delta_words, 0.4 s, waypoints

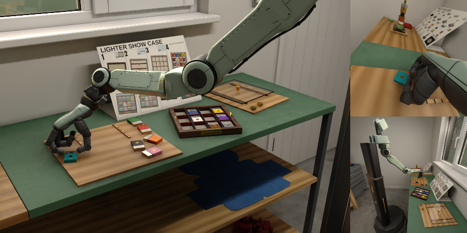R -330 613 1104, 4 97 -25, -98 0 -18, 23, tips 23 27 128, 23 86 130, 8 53 90, -14 48 79. Base. Camera 629, 0 40 92, 100 -1 0

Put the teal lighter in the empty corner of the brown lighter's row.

R down 1 near 1 tipaway 0 close 7t500505500i500495500m500500500r500500500 B500500500
